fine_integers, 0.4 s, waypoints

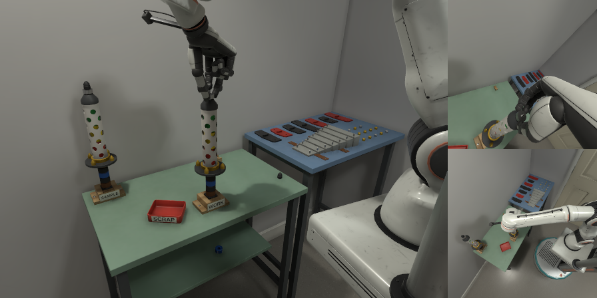R 578 278 1119, 2 -1 -100, 64 -77 2, 21, tips 11 46 175, 34 84 177, 9 92 178, -14 58 85, -31 58 76. Base. Camera -230 553 1330, 84 -34 -42, -38 -93 0
57771,27840,111863,29371,10584,290,2103,1064,4562,17522,3367,8439,17721,896,9151,17843,-1355,5765,8455,-3069,5809,7591,0,0,0

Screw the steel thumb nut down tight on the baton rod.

57693,27855,111706,28336,13091,133,2916,1073,4210,17469,3381,8916,17682,882,9373,17771,-1362,5775,8478,-3037,5808,7590,3,5,0
